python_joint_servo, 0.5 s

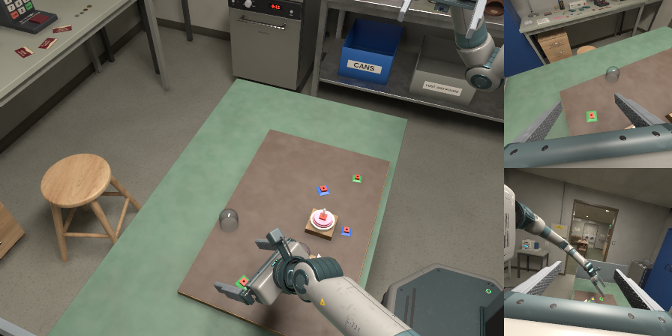R joints 17 24 11 136 -74 81 -28, 429 -121 511, 13 99 -7, 99 -12 4, 128. L joints 45 55 -74 93 36 -27 -142, 705 336 114, 68 -27 -69, -36 -93 2, 128. Torso joints 913. Camera 517 749 947, 24 -62 -74, -94 -33 -2
right.servo_j([0.298, 0.417, 0.199, 2.370, -1.288, 1.413, -0.485])
right.gripper.move(0.128)
left.servo_j([0.780, 0.968, -1.287, 1.616, 0.626, -0.466, -2.483])
left.gripper.move(0.128)
torso.move(0.913)

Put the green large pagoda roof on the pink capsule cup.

right.servo_j([0.297, 0.416, 0.199, 2.370, -1.287, 1.414, -0.487])
left.servo_j([0.795, 0.955, -1.344, 1.590, 0.603, -0.441, -2.480])
